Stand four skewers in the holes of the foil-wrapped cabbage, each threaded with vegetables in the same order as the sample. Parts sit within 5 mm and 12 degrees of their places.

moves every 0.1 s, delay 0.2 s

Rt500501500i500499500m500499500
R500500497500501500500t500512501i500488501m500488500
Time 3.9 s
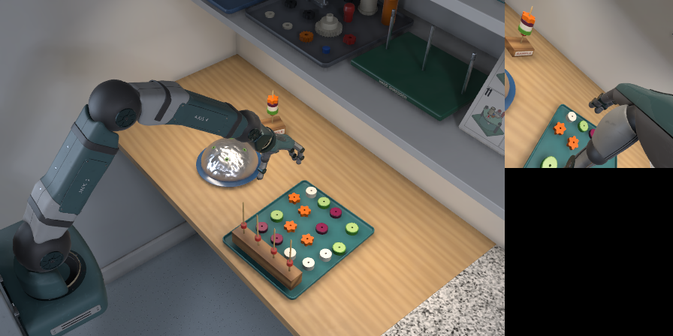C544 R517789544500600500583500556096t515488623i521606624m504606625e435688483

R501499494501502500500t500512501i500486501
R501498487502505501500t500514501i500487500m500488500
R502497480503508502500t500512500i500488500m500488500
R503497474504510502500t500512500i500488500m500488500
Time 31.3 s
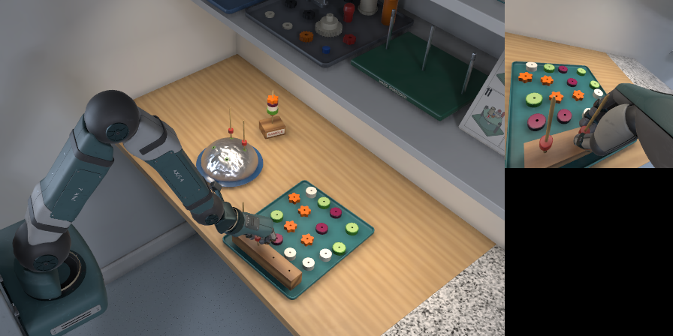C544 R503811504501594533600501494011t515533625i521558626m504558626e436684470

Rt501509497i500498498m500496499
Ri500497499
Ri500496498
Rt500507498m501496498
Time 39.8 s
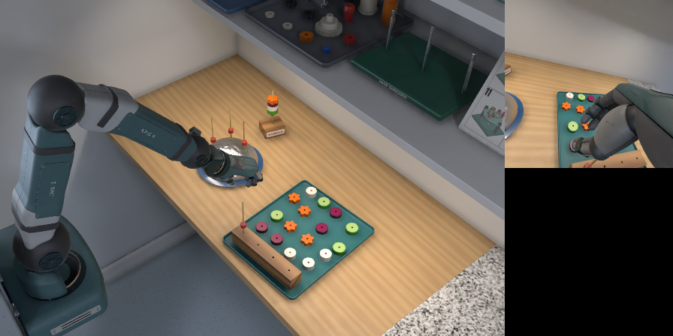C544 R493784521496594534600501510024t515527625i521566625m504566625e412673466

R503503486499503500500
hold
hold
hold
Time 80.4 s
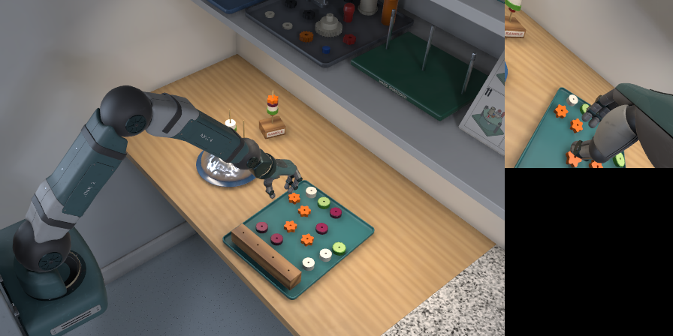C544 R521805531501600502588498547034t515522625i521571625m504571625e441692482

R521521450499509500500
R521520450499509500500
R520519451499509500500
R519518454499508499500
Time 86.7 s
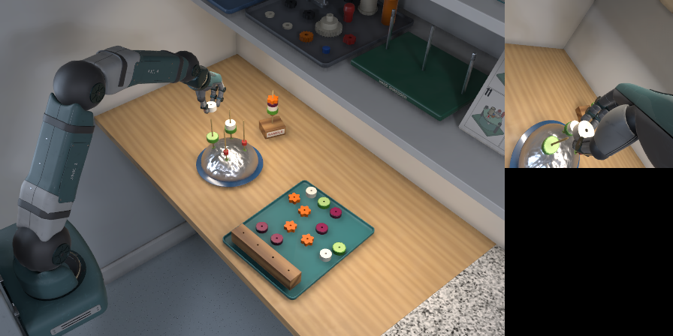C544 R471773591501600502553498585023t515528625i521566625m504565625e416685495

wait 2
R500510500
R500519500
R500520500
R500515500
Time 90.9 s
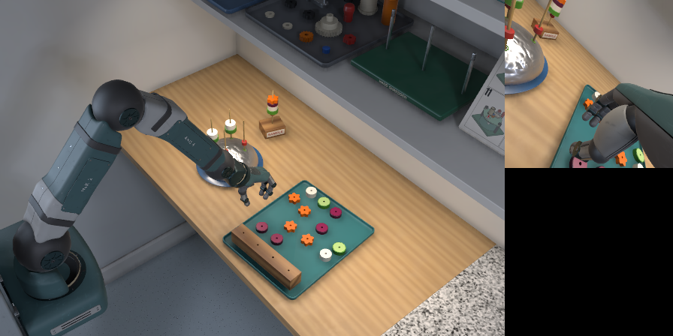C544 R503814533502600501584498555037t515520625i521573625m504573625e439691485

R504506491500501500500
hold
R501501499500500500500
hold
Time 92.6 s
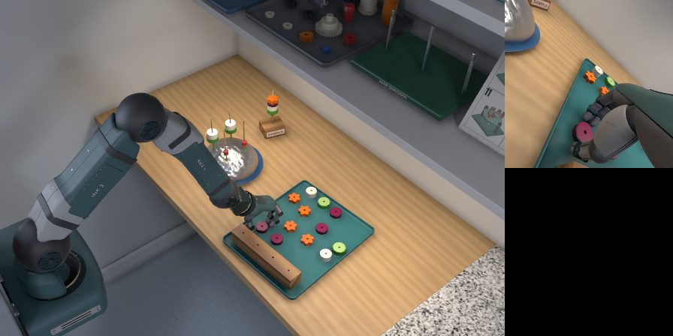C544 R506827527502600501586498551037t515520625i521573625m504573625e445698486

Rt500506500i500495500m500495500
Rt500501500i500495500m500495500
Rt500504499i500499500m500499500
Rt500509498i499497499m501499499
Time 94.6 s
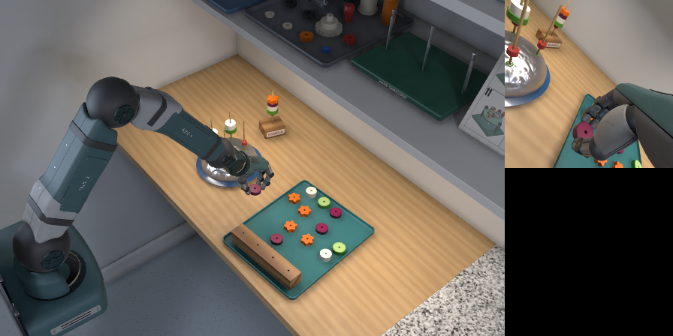C544 R500802547502600501578498563026t515526625i522566625m504567625e431687486

R486464543500493500500
R486464543500493500500
R486466544500493500500
R485469546501493500500
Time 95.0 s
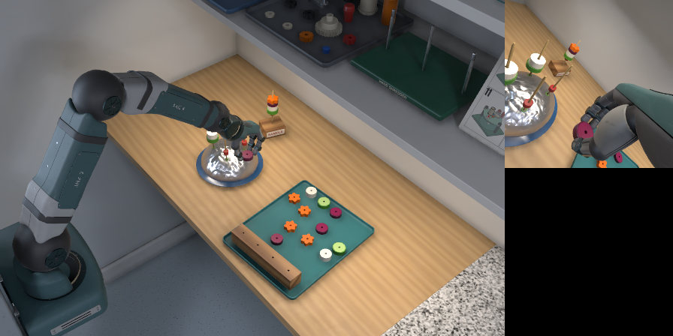C544 R495787564502600501570498571026t515526625i522566625m504567625e425685489

R484474549501493500500
R483479551500492500500
R483486552500492500500
R484492550500493500500
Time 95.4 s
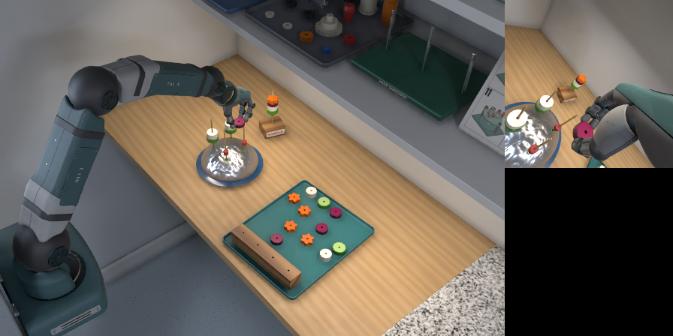C544 R489775584501600501562498579026t515526625i522566625m504567625e423688495

R487496539501495500500
R491498525501497500500
R495500512
hold
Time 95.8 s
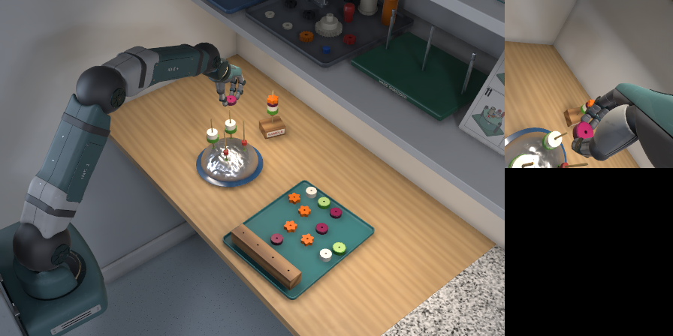C544 R484773601501600501555498583026t515526625i522566625m504567625e424694504

hold
hold
R500500500
hold
R500502500
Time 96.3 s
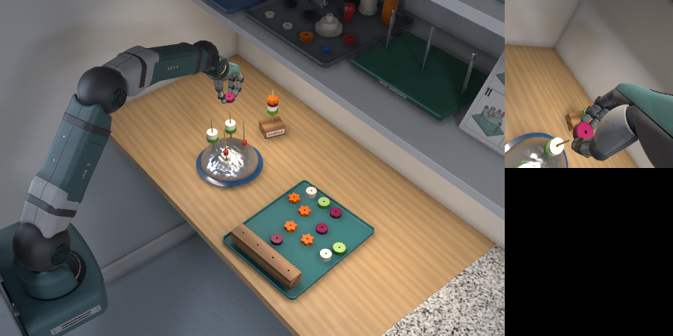C544 R483773602501600502555498583026t515526625i522566625m504567625e424695504

R500510500
R500519500
R501519500
R501515499
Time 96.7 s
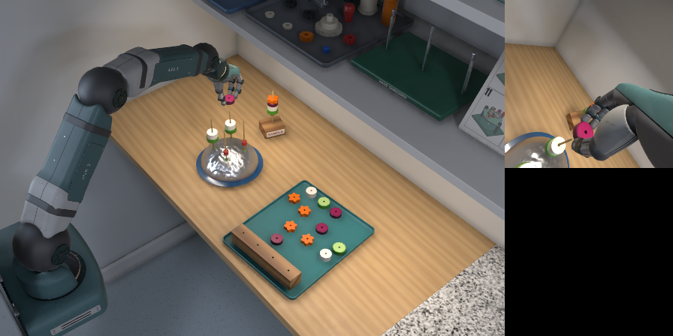C544 R483777602501600502555498583026t515526625i522566625m504567625e425696505

R500512499
R500512500
R500516501
R500520500
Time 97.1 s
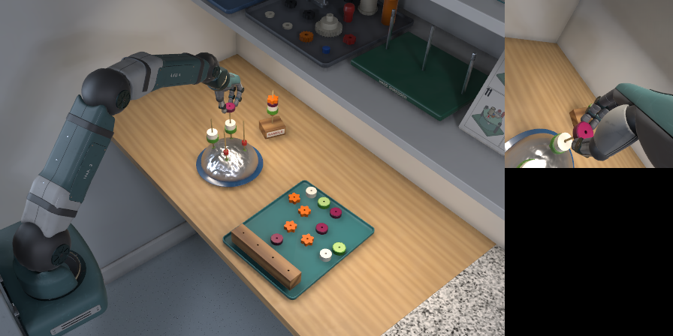C544 R484783602501600502555498583026t515526625i522566625m504567625e425698506

R500523500
R500524501
R500518501
R500511500t500504499i500498500m500498499
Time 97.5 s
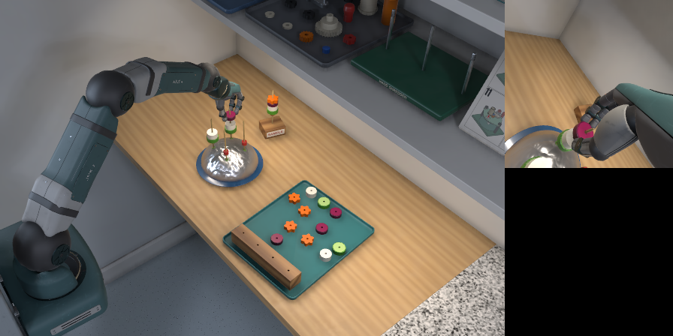C544 R484792602501600502555498583026t515526625i522566625m504567625e427701509

R500504500t500501500i500499500m500499500
R500502500t500499500i500501500m500501500
Rt500497500i500503500m500503500
Rt500495500i500505500m500505500
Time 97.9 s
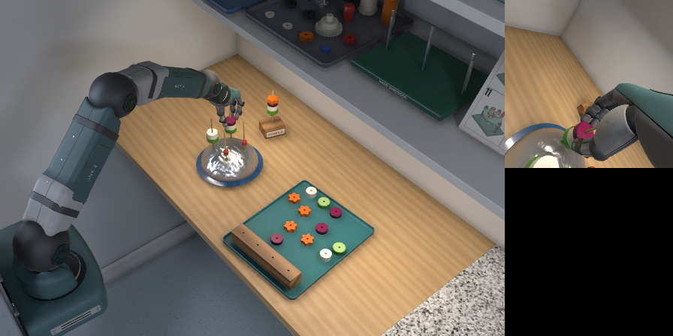C544 R484795602501600502555498583027t515525625i522567625m504568625e428702510

Ri500505500m500505500
Rm500503500
R500499500t500499500
R500492500
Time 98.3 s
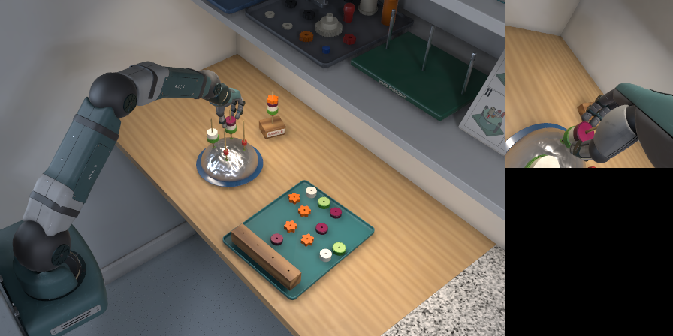C544 R484795602501600502555498583037t515520625i522572625m504573625e428702510

R500483499
R503474496
R507471491500501500500
R514480483500503500500t500501500
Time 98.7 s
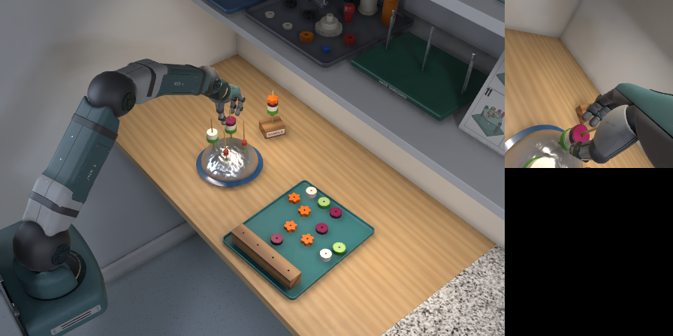C544 R484789602501600502555498583038t515520625i522573625m504573625e427700508

R521494475500505500500
R528508468500507500500
R532516462500508500500
R533519460500508500500
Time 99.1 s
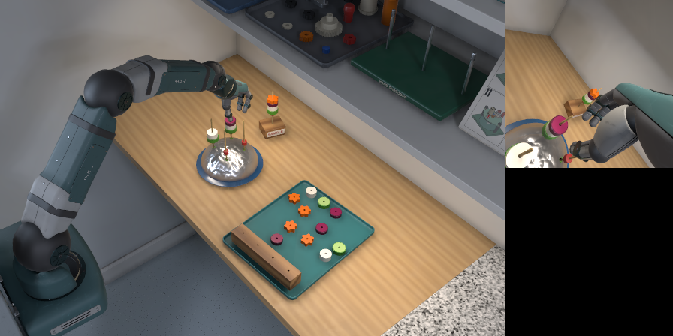C544 R492785592501600502561498579037t515521625i522573625m504573625e428696503

R534520460500509500500
R534520460500509500500
R534520459499509500500
R534520458499508500500
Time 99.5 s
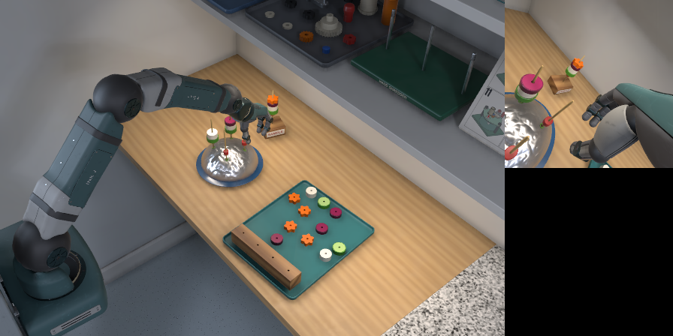C544 R506794576501600502570497571037t515521625i522573625m504573625e434696498

R535519459500509500500
R534519459500509500500
R534520459500509500500
R534520459500509500500
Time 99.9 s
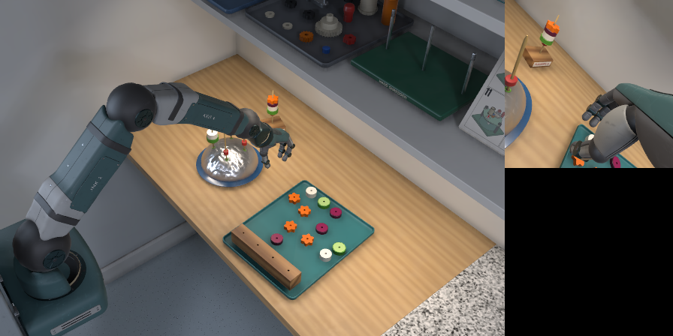C544 R519802559501600501579498561037t515521625i522573625m504573625e441699493

R535519459500509499500
R534520459500508499500
R534520459500508500500
R533519460500508500500
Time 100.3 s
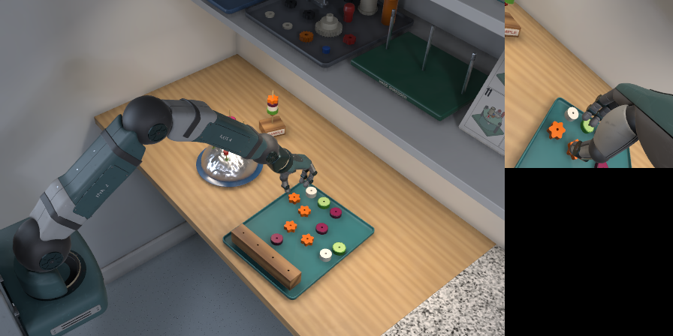C544 R533810542502600501586498551037t515521625i522573625m504573625e450704488

R530518462500508500500
R523513471500506500500
R516508481
R508504490500501499500
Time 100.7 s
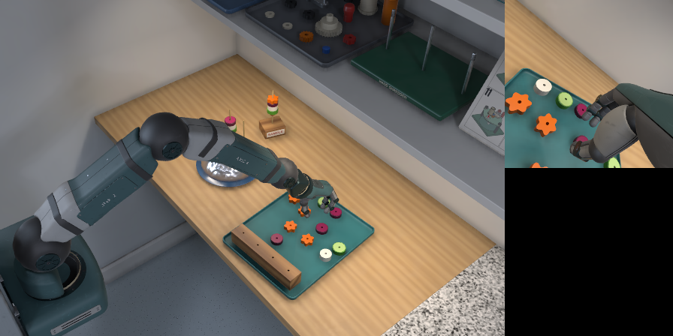C544 R545818528501600501591498541037t515521625i522573625m504573625e457710484

R503503495
R500501499500500500500
R500500500
hold
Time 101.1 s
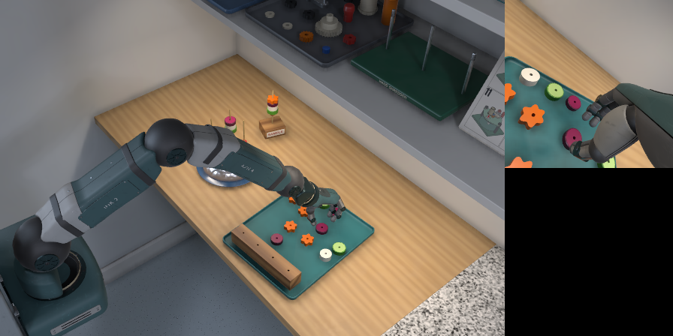C544 R547819525502600501592498540037t515521625i522573625m504573625e458712483

hold
R500508500
R500516500
R500519500
R500515500
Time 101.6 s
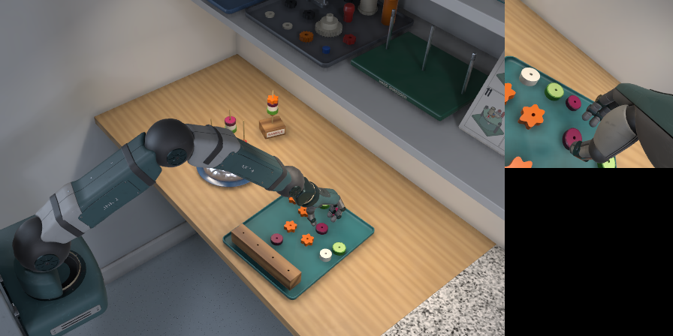C544 R547821525502600501592498540037t515521625i522573625m504573625e459714483

R500510500
R500505500
hold
R500501500
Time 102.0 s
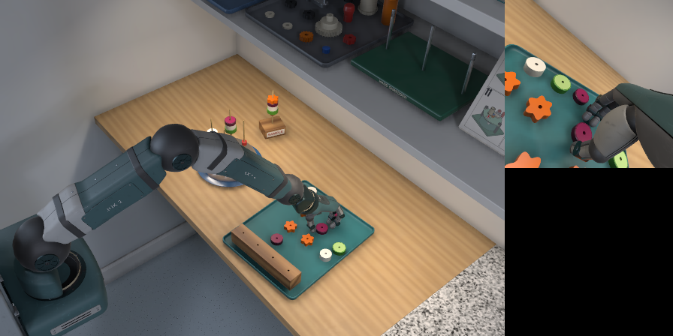C544 R547827525502600501592498540037t515521625i522573625m504573625e461716484

Rt500506500i499495500m500495500
hold
Rt500506500i500495500m500495500
Rt500506500i500495500m500495500
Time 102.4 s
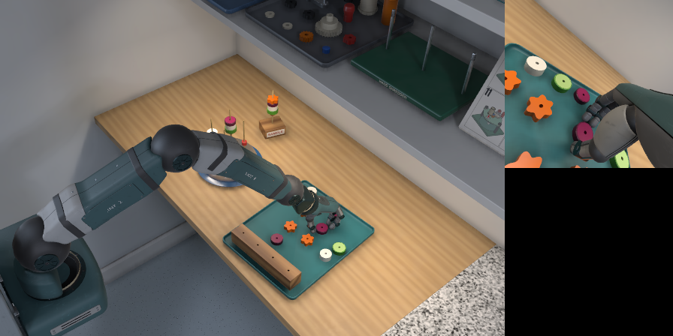C544 R547827525502600501592498540030t515524625i521569625m504570625e461716484

Rt500502499i500499500m500494500
Rt500506498i500499499m501499499
Rt501510498i500497499m501499499
Rt501513497i500495498m500498498
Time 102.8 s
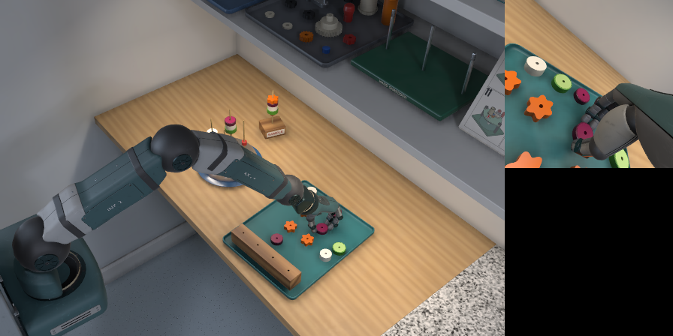C544 R547827525502600501592498540027t515524625i521567625m504567626e461716484

Rt500511498i500495499
Ri499494499m500496499
hold
Rt500509498
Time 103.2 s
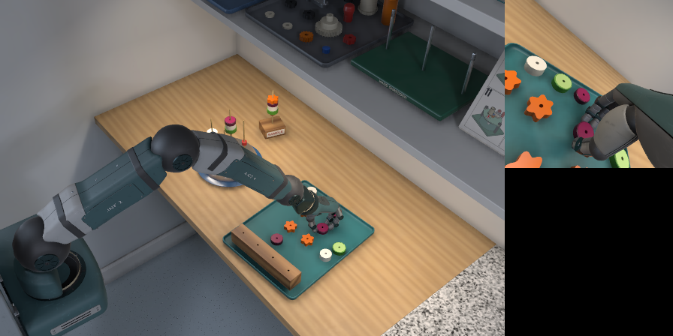C544 R547827525502600501592498540025t515527624i521567625m504568625e461717484

hold
R500497499t500508498i500496499
R500489499t500507498
R496480503t500505499i500497499m500497499
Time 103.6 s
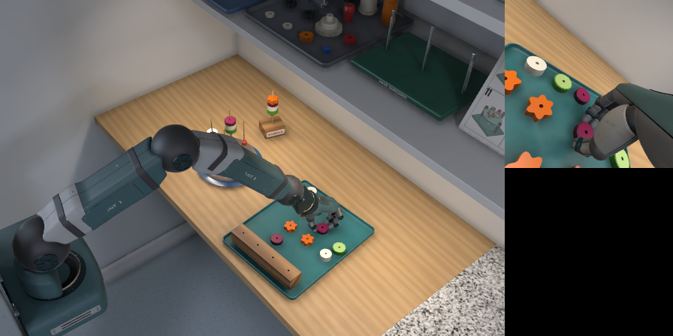C544 R547827525502600501592498540025t515527625i521567625m504568626e461716484

R489475509500498500500t500504499i500498499
R480473517500496500500
R472472524500494500500i500498500m501498499
R466471529500493500500
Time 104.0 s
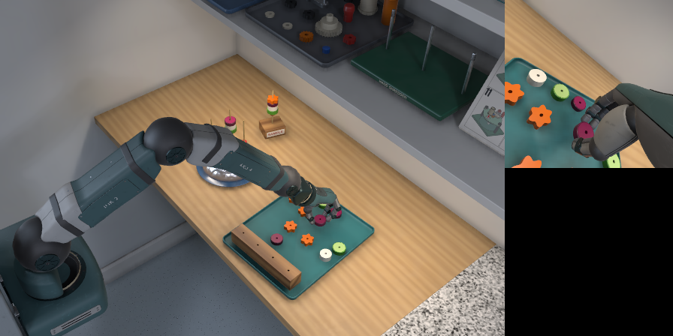C544 R543817529502600501591498542026t515526624i521567625m504568625e456709484

R464471531500493500500
R464472532500492501500
R464472532500492501500
R463472532500492501500
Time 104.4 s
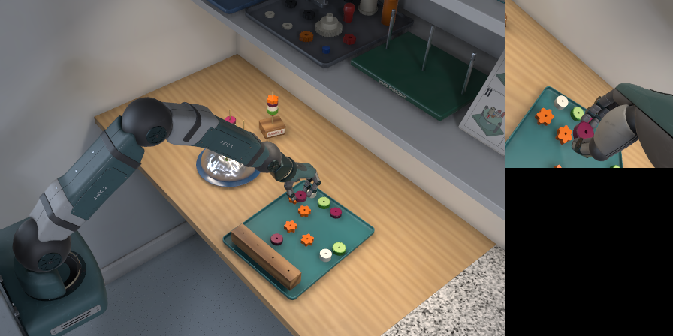C544 R529805541502600501586497552026t515526624i521567625m504568625e446698487

R463471532500492500500
R463472532500491500500
R463472533500491500500
R463472533500492501500
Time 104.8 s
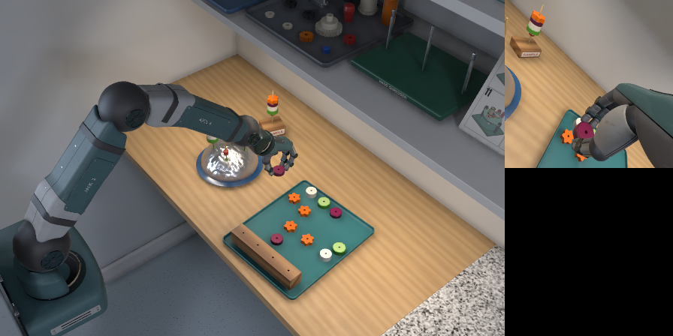C544 R514793554502600501579497562026t515526624i521567625m504568625e435691488

R462471532500492501500
R462473533500491500500
R461476533500491500500
R460479535500491501500
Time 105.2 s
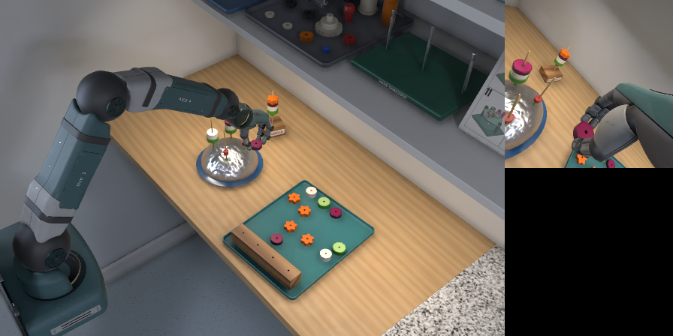C544 R498781567502600501570498571026t515526624i521567625m504568625e426686489

R459482536500491501500
R458488535500490500500
R459492535500490500500
R465496530500492500500
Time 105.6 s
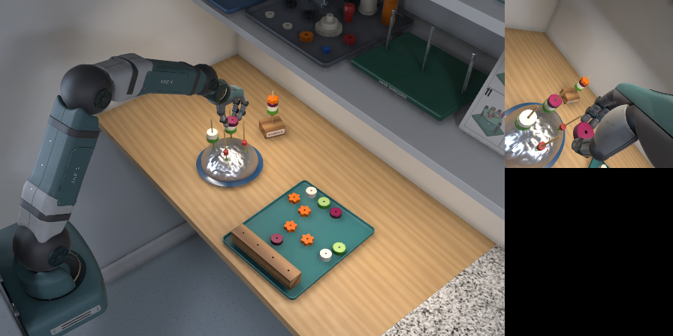C544 R482774582501600501560498580026t515526624i521567625m504568625e419684492

R474499521500495500500
R485500512501497500500
R493500506
R498501502
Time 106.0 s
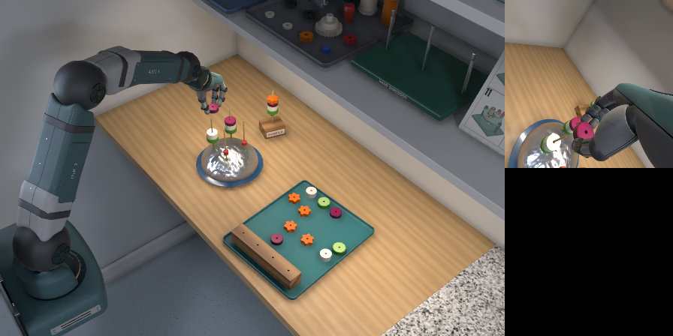C544 R471773591501600502552498585026t515526624i521567625m504568625e416685495

hold
hold
hold
R499510500
R500519500
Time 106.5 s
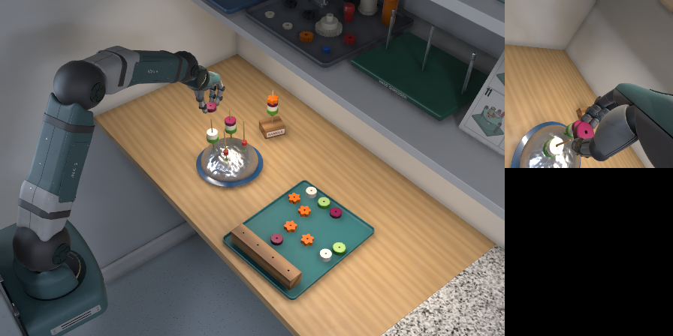C544 R471773591501600502552497585026t515526624i521567625m504568625e416685495

R500520500
R500515500
R500512499
R500512499
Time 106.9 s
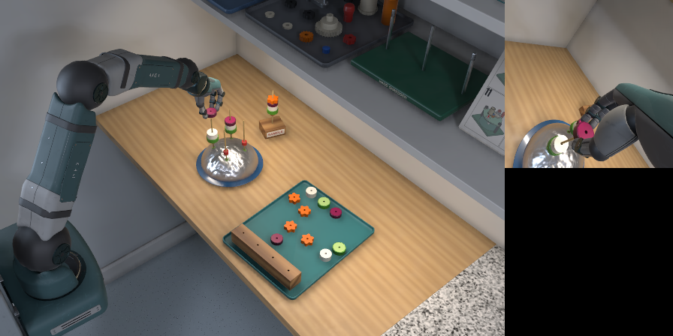C544 R470780592501600502552498585026t515526624i521567625m504568625e417687497

R500516500
R500520501
R500523502
R500524502
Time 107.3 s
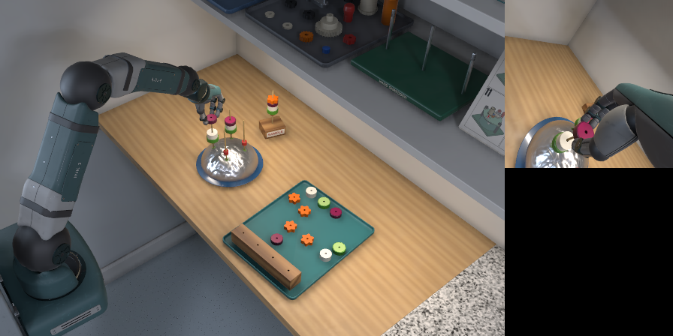C544 R470786591501600502552497585026t515526624i521567625m504568625e419689500

R500518501
R500510500t501503499
R500504500t500501500i500499500m500499500
R500502500t500499500i500501500m500501500
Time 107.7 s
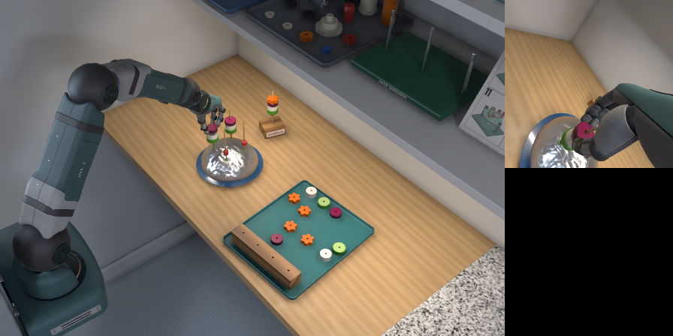C544 R470794592501600502552498585026t515526624i521567625m504568625e421692503

Rt500497500i500504500m500504500
Rt500496500i500505500m500505500
Rt500496500i500505500
Rm500501500
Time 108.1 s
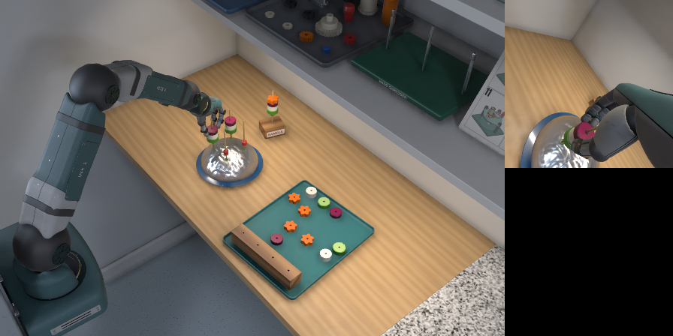C544 R470795592501600502552497585031t515524624i521569625m504571625e421692503

R500499500i500501500
R500492500
R500483499
R502472497
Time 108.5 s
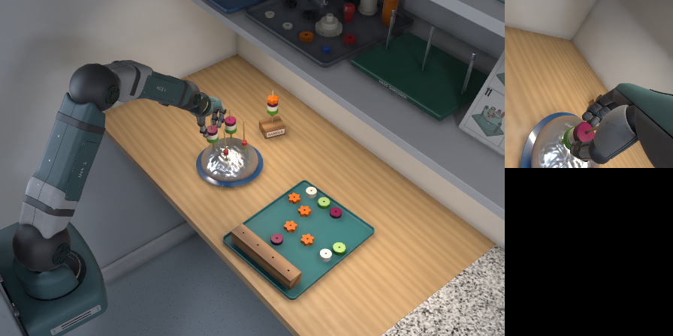C544 R470795592501600502552498585037t515521624i521573625m504573625e420692503

R505466494499501500500
R513472486499503500500
R521483476500506500500
R529495466500508500500
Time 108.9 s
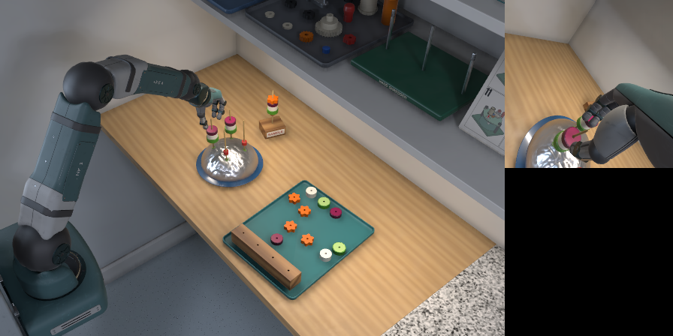C544 R472783590501600502553498585037t515521624i521573625m504573625e419687497

R534503460500509500500
R536512459500510500500
R536519460500510500500
R535525460499509500500
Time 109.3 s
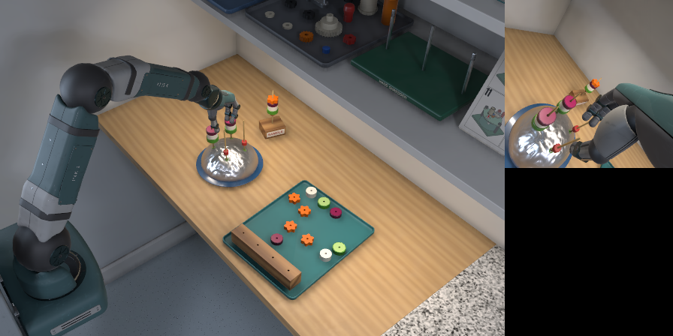C544 R484782576502600502562497578037t515521624i521573625m504573625e421684491

R534528461499509500500
R533529462500509500500
R533530462500509500500
R533529462500509500500
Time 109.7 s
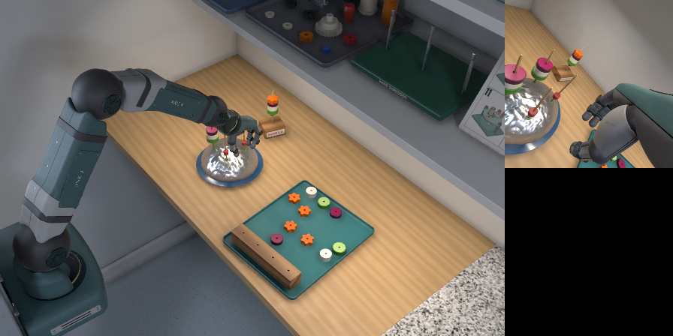C544 R498792560501600501573498569037t515521624i521573625m504573625e429687489

R533529462500509500500
R532529462500509500500
R532528463500509499500
R532528463500509499500
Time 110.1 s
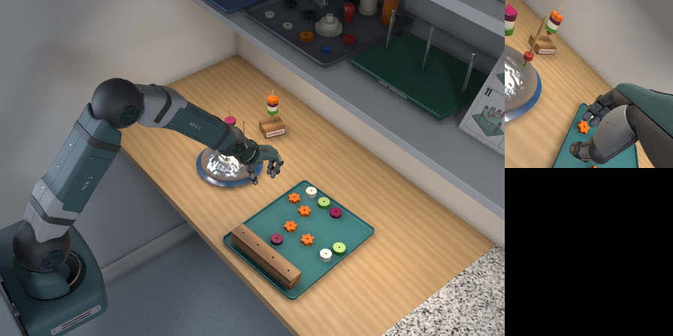C544 R511805545501600501581498558037t515521624i521573625m504573625e439693487

R530526465500508500500
R523520473500506500500
R515513482500504499500
R507507490
